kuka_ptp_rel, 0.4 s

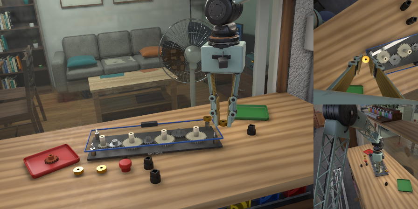R joints -38 24 111 -1 45 -105, 560 410 96, 0 -1 -100, 60 80 0, 27. Torso joints 13. Base. Camera -226 816 495, 91 -22 -36, -26 -96 -7

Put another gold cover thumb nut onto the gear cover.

PTP_REL {A1 -1.72, A2 0.98, A3 -1.62, A4 -0.09, A5 0.78, A6 -31.32}
GRIP(0.1)
